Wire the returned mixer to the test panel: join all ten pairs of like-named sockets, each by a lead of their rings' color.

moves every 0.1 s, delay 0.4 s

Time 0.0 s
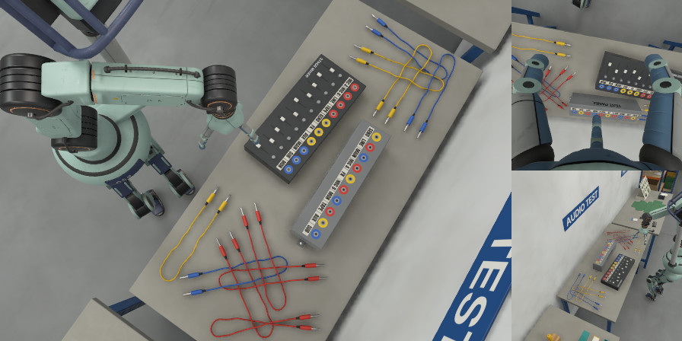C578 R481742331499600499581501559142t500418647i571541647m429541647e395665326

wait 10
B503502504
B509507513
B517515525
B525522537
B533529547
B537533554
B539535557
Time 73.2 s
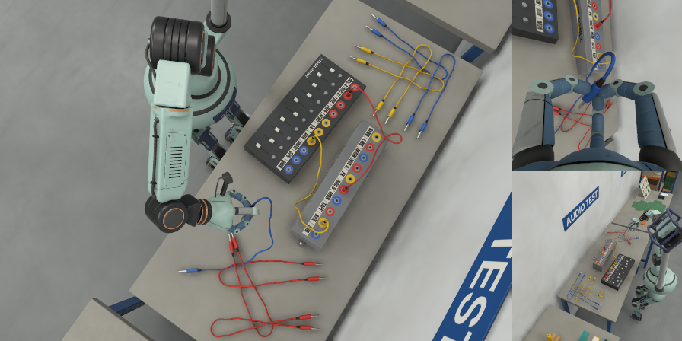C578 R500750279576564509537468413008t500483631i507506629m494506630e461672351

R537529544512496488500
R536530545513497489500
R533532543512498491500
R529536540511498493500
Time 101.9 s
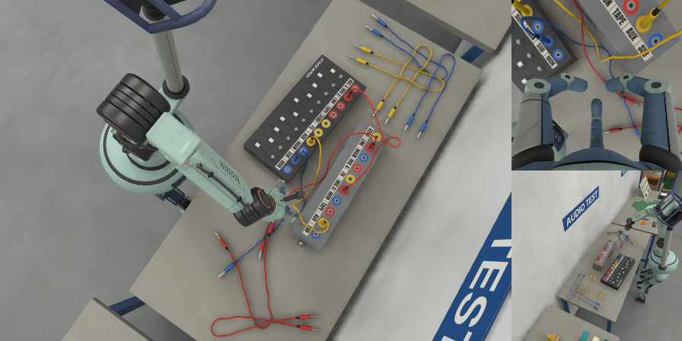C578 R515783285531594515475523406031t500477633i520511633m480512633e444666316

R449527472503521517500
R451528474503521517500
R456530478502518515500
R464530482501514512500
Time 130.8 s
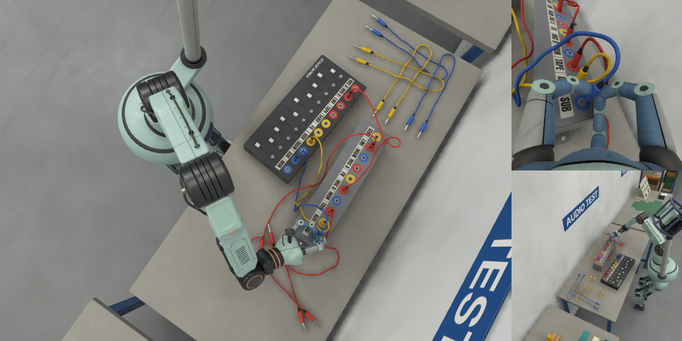C578 R548790265585531543546498411008t500484632i507508630m495508631e473705291

R501513501493501514500m519482475
R502517502496500509500
R503518502
R503514502
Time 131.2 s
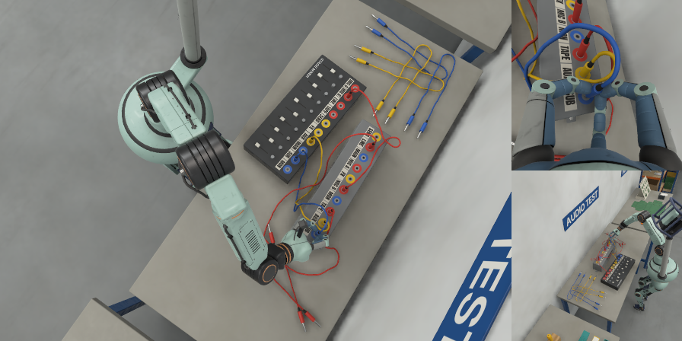C578 R548792265571561536547498412008t500485633i507508631m497509631e473696300

Ri478483476
Rt500522484
hold
R502510502t500522485i478484477m519483476
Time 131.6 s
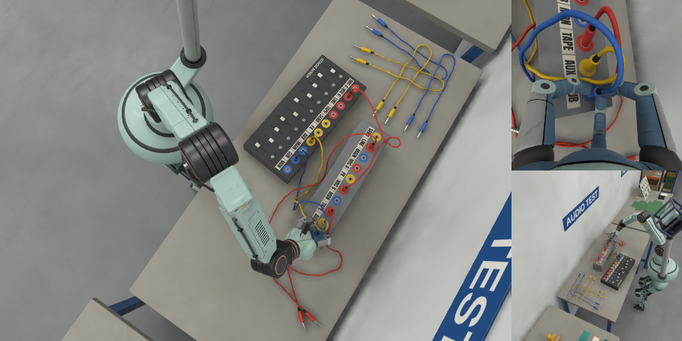C578 R548796265562572531546498411008t500485632i508509631m497509631e475695302

R500506502t500515490i484488485m513487484
R498501501t500502497i499496496m498495495
Rt500492501i510503501m486502501
R497498501t500491502i511503502m484503502
R492485497499499499500t500491502i512503503m484503502
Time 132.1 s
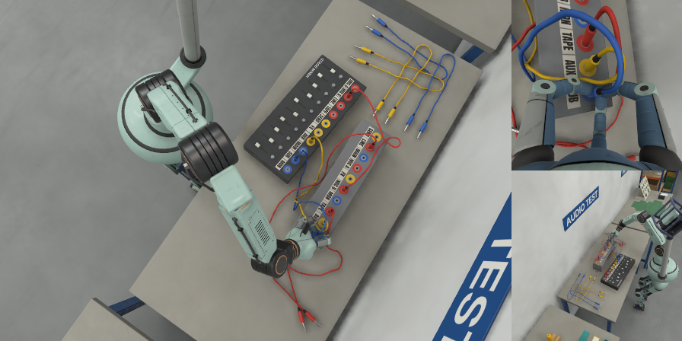C578 R548796265562572531546499411008t500486632i508509631m497510631e475695302

R486470490t500494501i508501502m488501502
R480457484497497499500t500499500i503500501m496500501
R477450481494494499500t500502499m500499500
R479452477487489499500t500502500i499500500m502500500
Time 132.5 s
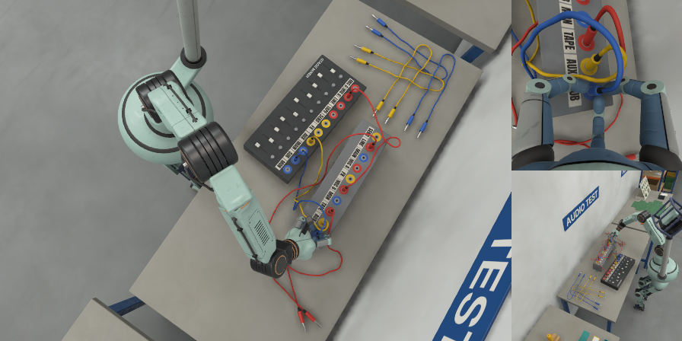C578 R547795265562572531546498411024t500478633i516511632m485511632e475694303

R485460472481484499500t500501500
R495477470478480500500m501500500
R503493469477477501500
R507508468477476502500
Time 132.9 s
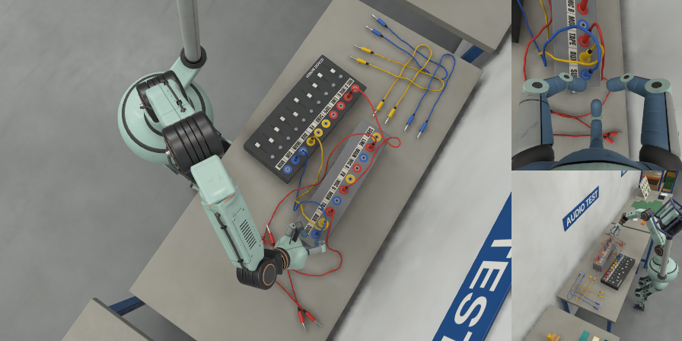C578 R538776257561574529552491415032t500476632i521512633m479512633e468687306

R507518468478476503500
R507526467479475504500
R507531467480474504500
R508534466480473505500
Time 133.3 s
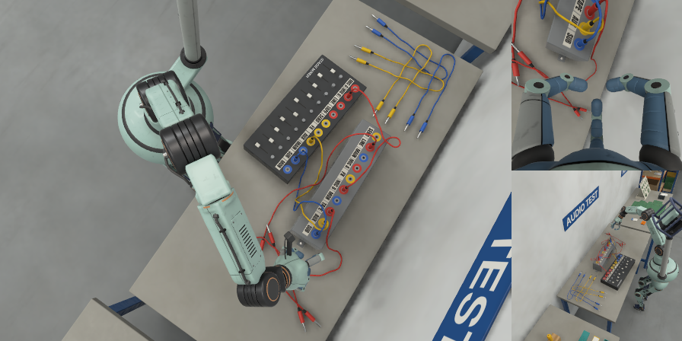C578 R536768244553582522575467443031t500477633i520512633m480512632e467687305

R508532467481474505500
R507532467481474505500
R507531468481474506500
R507530468481475506500
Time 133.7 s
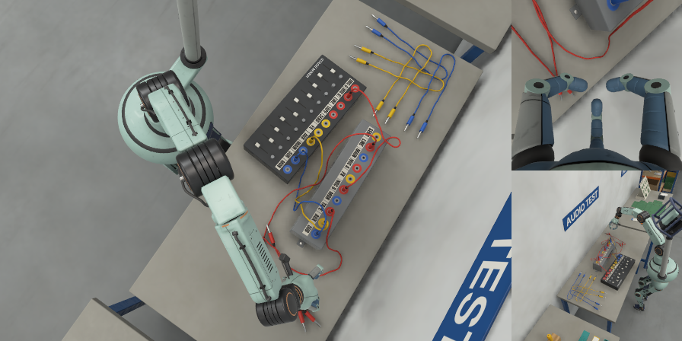C578 R539780229541590514591460489031t500477633i520512633m480512632e473700296

R507532468480475506500
R506534472482477506500
R505535477485480506500
R504532485490487504500
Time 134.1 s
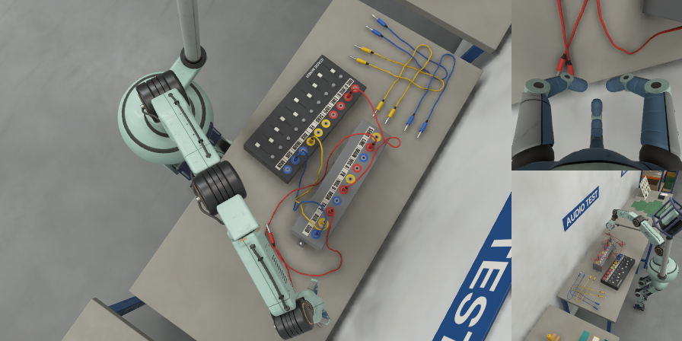C578 R542793214530595502589471536031t500477633i520512633m480512632e479717287

R502525493495494502500
R501513498
hold
R500501500
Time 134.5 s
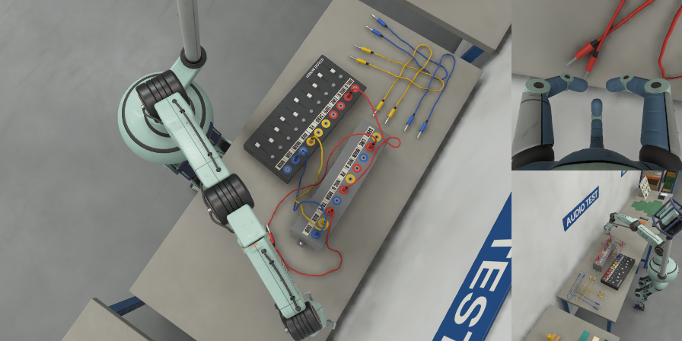C578 R544808202523597488573490568031t500477633i520512633m480512632e483735283

hold
hold
hold
R499502501499495501500
R499504502498489501500
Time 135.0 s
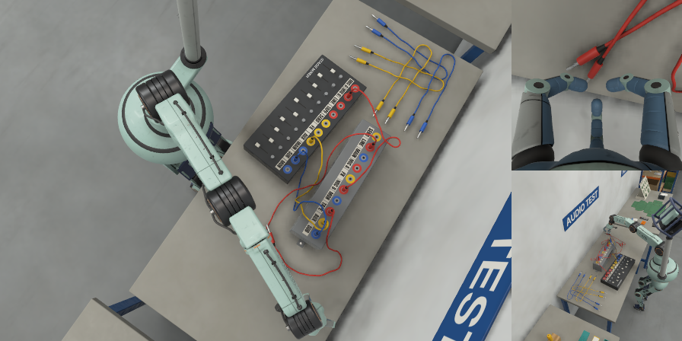C578 R544813201523596487571493570031t500477633i520512633m480512632e484740283

R499506502498485501500
R498508503498482502500
R499510503498481502500
R499512503498482502500
R499513502498486502500
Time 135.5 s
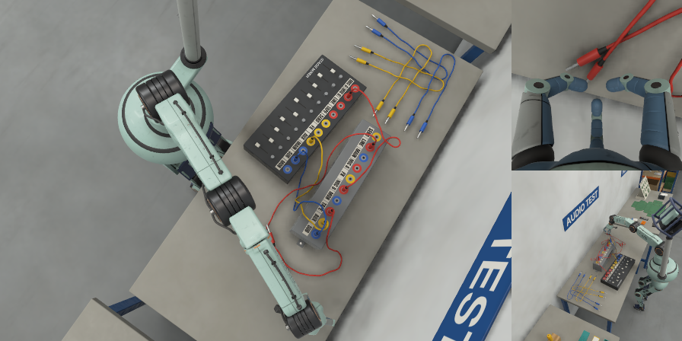C578 R544814202523596487565494576031t500477633i520512633m480512632e484739283

R500514501498490501500
R500514501499494500500
R500512500
R500507500
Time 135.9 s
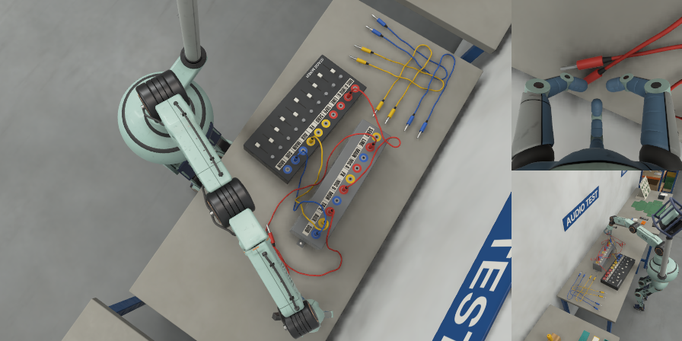C578 R544818203523597491543498590031t500477633i520512633m480512632e484742282

hold
Ri501500501
hold
Rt500505500i497498501m504498500
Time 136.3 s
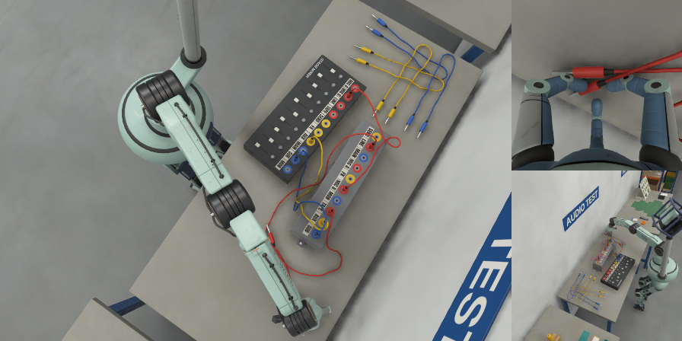C578 R543824203524597492533500594031t500477633i520512632m480512632e484746281

R500503500
R500504500t500505500i497498501m504497500
Rt500499500i497498501m504497500
R501504499m504497500
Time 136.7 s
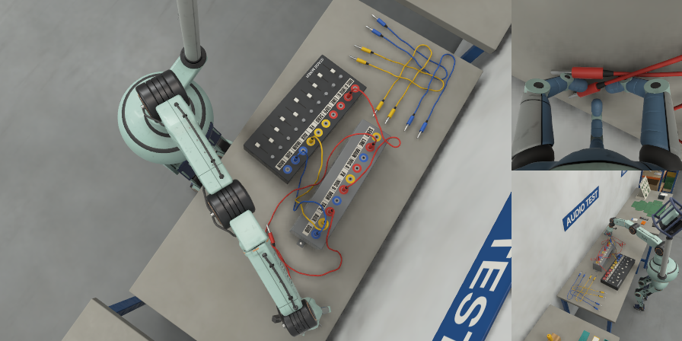C578 R543824204524597492533500594030t500477633i519511631m480512632e484746281

R501505499i498498501m504498500
Ri498498502m504498500
Ri498498502m504498500
Ri498497502m504498500
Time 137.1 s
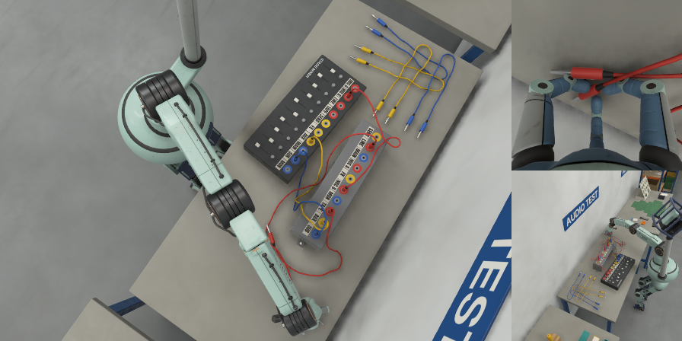C578 R543824204524597492533500594020t500480633i514509631m485508633e484746281

Ri498497501m504498500
Ri498497501m504497500
Ri498497501m505497500
Ri497497501m500500499
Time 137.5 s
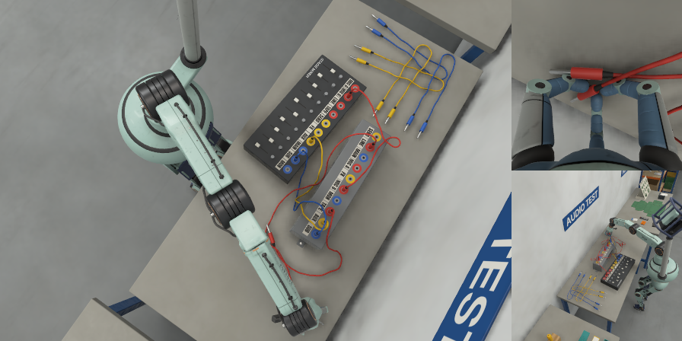C578 R543824204523597492533500594015t500479633i511508631m490506633e484747281

Rt500505498i498498499m504498497
Rt500512494i492494492m512493490
Rt500517490i486490486m518489483
Rt500517489i484489484m519488481
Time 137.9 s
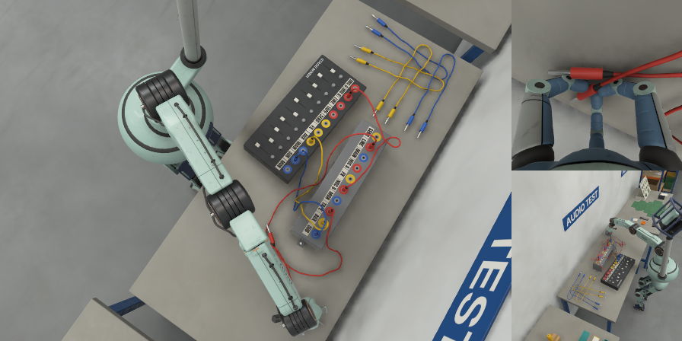C578 R543824204523597492533500594011t500478633i508506632m493504634e484747281

Rt500517489i483489484m519488481
Rm519488482
hold
R501498500
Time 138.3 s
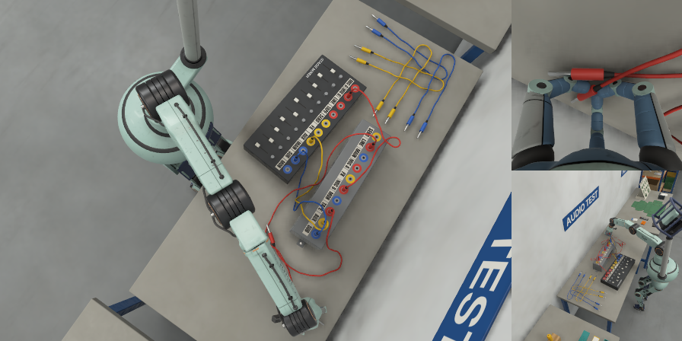C578 R543824204523597492533500594007t500481632i507505631m495504632e484747281

R502483501500500501500
R501466505500498503500t500516490i483489485m518488483
R496452514499495508500t500512493i488491490m513490488
R489449524499492512500
